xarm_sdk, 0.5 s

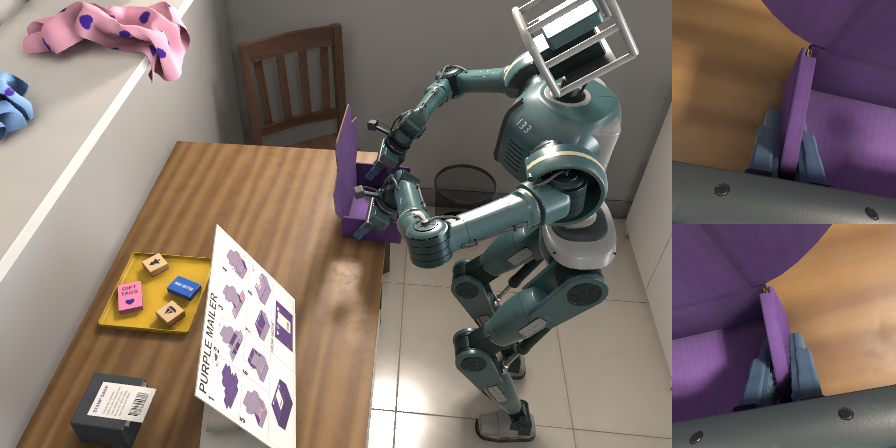R 480 -144 860, 53 -2 -85, -6 -100 -2, 11. L 490 85 844, 53 -3 -85, -6 -100 1, 9. Base. Camera 374 1310 2009, 11 -73 -68, -99 -12 -2
right.set_servo_cartesian([480.0, -144.3, 859.8, -178.9, -31.9, -4.2])
right.set_gripper_position(88)
left.set_servo_cartesian([490.2, 84.9, 843.7, 179.6, -32.1, -3.0])
left.set_gripper_position(71)
base.move(0.0, 0.0, 0.0)

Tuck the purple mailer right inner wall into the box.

right.set_servo_cartesian([481.1, -146.7, 857.9, -180.1, -31.5, -4.0])
right.set_gripper_position(49)
left.set_servo_cartesian([491.2, 88.6, 838.7, 180.1, -32.1, -2.9])
left.set_gripper_position(53)
base.move(-0.1, 0.0, 0.0)
